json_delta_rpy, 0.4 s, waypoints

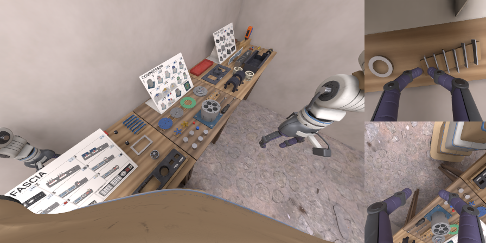R 293 -300 333, 0 0 -100, -9 100 0, 50, tips 0 -34 146, 0 33 147. L 219 646 84, 0 1 -100, -77 64 1, 9, tips 0 12 146, 0 -13 147. Base. Camera 87 8 728, 58 4 -81, 8 -100 0

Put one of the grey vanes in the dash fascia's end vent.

{"right": {"position": {"x": -0.3, "y": 0.0, "z": 0.1}, "grip": 0.39, "thumb": {"thumb_x": 0.0, "thumb_y": -0.2, "thumb_z": -0.4}, "index": {"index_x": 0.0, "index_y": -0.3, "index_z": -0.4}}, "left": {"position": {"x": 7.4, "y": 18.6, "z": -28.8}, "rotation": {"roll": 3.2, "pitch": -2.6, "yaw": 16.2}, "index": {"index_x": 0.0, "index_y": -0.1, "index_z": 0.0}}}
